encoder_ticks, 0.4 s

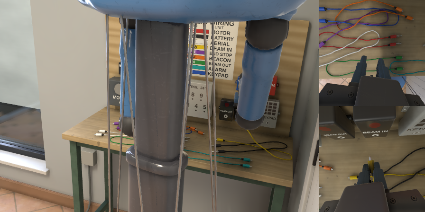R joints -19 22 85 0 -84 1, 623 -30 133, 37 13 -92, 31 -95 -1, 13. L joints 26 -16 140 10 -103 -21, 366 311 185, 39 0 -92, 0 -100 0, 26. Torso joints 778. Base. Camera -861 -440 699, 81 48 -34, 52 -86 3
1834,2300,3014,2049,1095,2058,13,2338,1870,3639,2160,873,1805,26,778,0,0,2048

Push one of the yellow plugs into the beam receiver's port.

1838,2371,2829,2012,1208,2143,0,2338,1870,3640,2160,873,1805,26,778,0,0,2048
